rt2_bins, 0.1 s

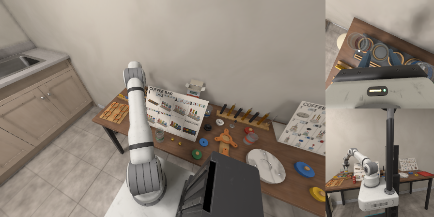R 527 -682 132, 24 -40 -88, -86 -52 0, 51. Base. Head -66 47. Camera -44 77 757, 28 -62 -73, -91 -41 0

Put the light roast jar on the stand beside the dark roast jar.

0 128 128 126 128 128 128 160 128 128 128 128 128
